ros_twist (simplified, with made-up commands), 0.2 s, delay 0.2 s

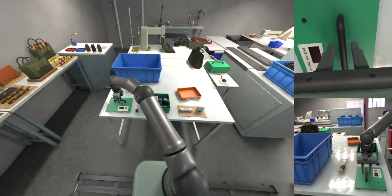R 611 415 38, 0 0 -100, 100 -2 0, 30. Base. Camera 13 152 704, 69 2 -72, 2 -100 0

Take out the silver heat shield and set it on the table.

twist: {linear: {x: 0.002, y: -0.074, z: 0.112}, angular: {x: 0.00, y: 0.00, z: 0.00}}
gripper: {position: 0.030}
cmd_vel: {linear: {x: 0.000, y: 0.000}, angular: {z: 0.00}}
